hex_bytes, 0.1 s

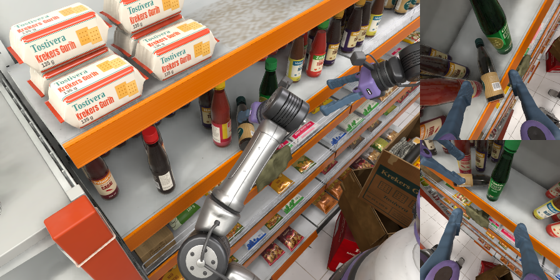R 279 526 630, -71 64 29, 39 0 92, 100. L 85 551 581, -15 74 66, 96 27 -8, 71. Camera 1952, -5 73 68, 100 7 0

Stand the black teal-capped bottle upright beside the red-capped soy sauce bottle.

7D085A7BD7EB8068170008277FC8788077BF7DC4A2
